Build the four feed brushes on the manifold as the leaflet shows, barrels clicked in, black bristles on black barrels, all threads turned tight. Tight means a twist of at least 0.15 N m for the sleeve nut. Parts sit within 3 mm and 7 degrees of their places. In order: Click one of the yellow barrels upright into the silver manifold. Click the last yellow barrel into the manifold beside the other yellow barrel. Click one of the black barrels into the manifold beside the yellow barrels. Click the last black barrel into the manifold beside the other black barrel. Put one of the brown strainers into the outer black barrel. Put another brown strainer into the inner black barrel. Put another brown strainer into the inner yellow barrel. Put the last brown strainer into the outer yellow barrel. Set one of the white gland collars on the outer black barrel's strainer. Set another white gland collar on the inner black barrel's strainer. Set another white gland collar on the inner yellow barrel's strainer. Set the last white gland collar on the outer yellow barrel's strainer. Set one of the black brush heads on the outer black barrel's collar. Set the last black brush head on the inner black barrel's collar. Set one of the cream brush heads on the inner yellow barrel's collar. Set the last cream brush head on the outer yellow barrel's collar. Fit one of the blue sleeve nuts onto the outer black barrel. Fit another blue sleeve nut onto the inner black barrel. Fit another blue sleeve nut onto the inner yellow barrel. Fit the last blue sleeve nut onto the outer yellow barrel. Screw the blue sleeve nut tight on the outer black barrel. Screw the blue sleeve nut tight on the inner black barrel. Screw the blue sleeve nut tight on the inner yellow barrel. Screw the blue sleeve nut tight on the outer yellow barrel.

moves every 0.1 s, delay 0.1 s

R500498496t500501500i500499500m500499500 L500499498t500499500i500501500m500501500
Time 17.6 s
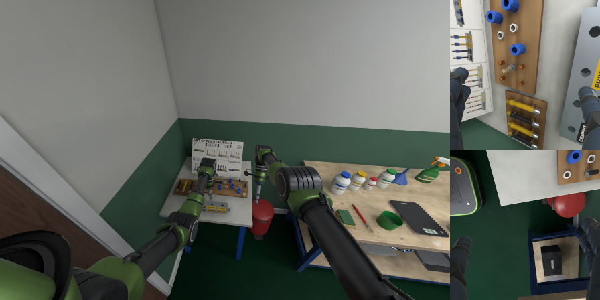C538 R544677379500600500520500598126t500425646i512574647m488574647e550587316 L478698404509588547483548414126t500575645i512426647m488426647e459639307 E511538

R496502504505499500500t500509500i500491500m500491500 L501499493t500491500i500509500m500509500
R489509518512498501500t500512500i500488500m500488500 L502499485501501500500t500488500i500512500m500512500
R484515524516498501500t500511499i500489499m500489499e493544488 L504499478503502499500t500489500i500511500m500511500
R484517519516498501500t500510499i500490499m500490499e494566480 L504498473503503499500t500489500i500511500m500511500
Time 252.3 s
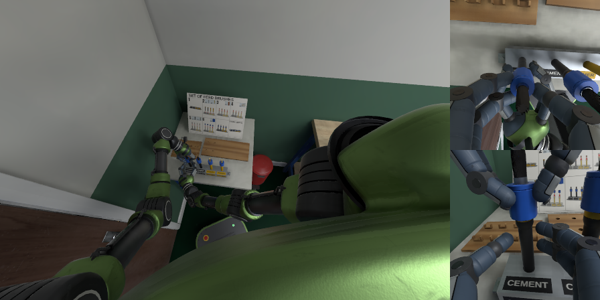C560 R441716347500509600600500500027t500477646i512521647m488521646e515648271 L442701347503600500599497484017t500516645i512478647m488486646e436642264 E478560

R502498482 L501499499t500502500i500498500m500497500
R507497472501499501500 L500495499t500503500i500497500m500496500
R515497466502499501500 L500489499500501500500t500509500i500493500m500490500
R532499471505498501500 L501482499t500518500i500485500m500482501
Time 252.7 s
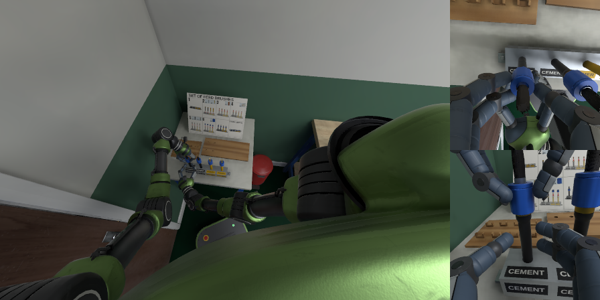C560 R443716339499508600600500501027t500477646i512521647m488521646e520650267 L442700346503600500599497484026t500521646i512474647m488481646e436642264 E478560

R546501481507498501500 L501476499t500523500i500479500m500476501
R547501500507499500500 L501469499500499500500t500526500i500475500m500473501
R538501515505501500500 L502465499501497501500t500525500i500476500m500474500
R523500524 L504466498504491502500i500486499
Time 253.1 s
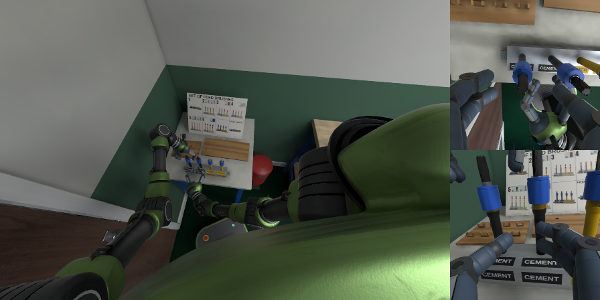C560 R456716337498502600600501502027t500477646i512521647m488521646e532653265 L442691347502600500599498485084t500550646i512447648m488451648e436642264 E478560

R511500525502502499500 L507472497506483503500i500495499
R504500517 L513481495506476503500
R501499509 L519490493505473502500
L524499491502472501500
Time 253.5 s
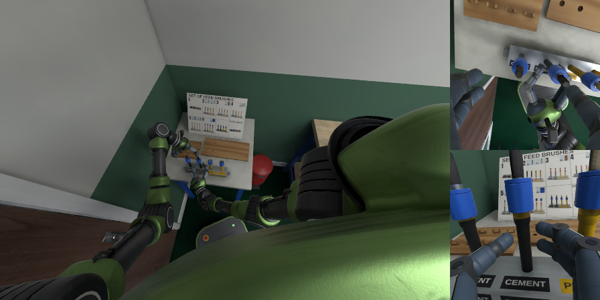C560 R459716344500500600600500500027t500477646i512521647m488521646e532653266 L445684346498600506600501507099t500559646i512442647m488442647e439646257 E478560

L525507490500471500500
L522513491497471499500
L517518492496473497500
L510522494496475497500
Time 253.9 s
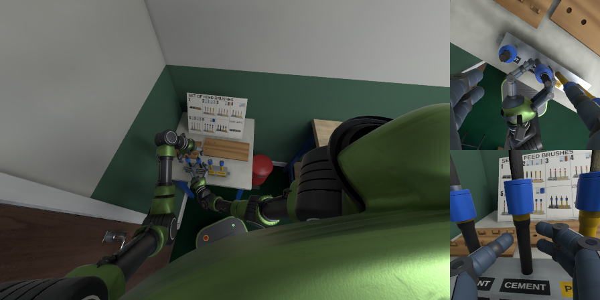C560 R458716344500500600600500500027t500477646i512521647m488521646e531653266 L452688343497600503592501539099t500559646i512442647m488442647e441649250 E478560

L504526495497479496500
L500527496498483497500
L499525497499489498500
L499522498500493500500
